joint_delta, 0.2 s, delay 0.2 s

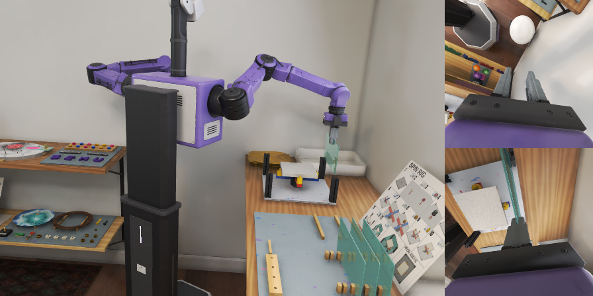R joints 116 -10 -63 87 86 -85 111, 489 -508 238, -1 0 -100, 46 -89 0, 2. L joints 153 84 39 124 -38 -119 34, 393 351 293, 0 0 -100, 71 71 0, 33. Torso joints 806. Base. Camera -1137 -929 666, 82 49 -29, 53 -85 5

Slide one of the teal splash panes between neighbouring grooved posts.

R488504509503504521485498 B500500500
